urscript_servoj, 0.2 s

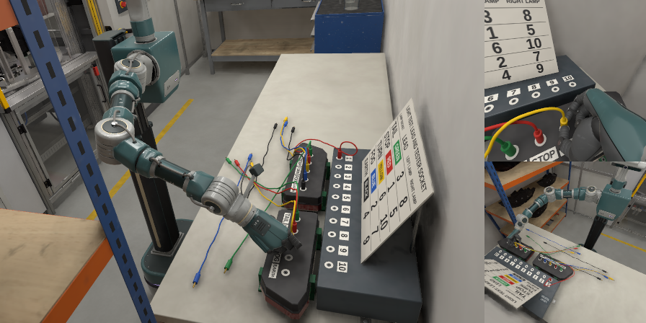R joints 70 71 -86 62 105 -25 32, 647 -524 82, 38 45 -81, 77 -64 1, 1, tips 17 36 106, 18 58 107, 7 45 63, -10 43 56, -22 42 51. Torso joints 714. Base. Camera 776 -1198 788, -28 79 -55, 96 27 -10
servoj([1.2264, 1.2359, -1.5021, 1.0779, 1.8303, -0.4330, 0.5669])
rq_move(253)
set_thumb([0.017, 0.036, 0.106])
set_index([0.018, 0.058, 0.107])
set_middle([0.007, 0.045, 0.063])
set_ring([-0.010, 0.043, 0.056])
set_little([-0.022, 0.042, 0.051])
set_torso([0.714])
set_base([0.000, 0.000, 0.0000])

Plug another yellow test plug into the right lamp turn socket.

servoj([1.2104, 1.2260, -1.4987, 1.0632, 1.8449, -0.4275, 0.5492])
rq_move(255)
set_thumb([0.020, 0.053, 0.095])
set_index([0.022, 0.042, 0.097])
set_middle([0.007, 0.044, 0.063])
set_ring([-0.010, 0.044, 0.056])
set_little([-0.021, 0.041, 0.051])
set_base([0.000, 0.000, 0.0001])
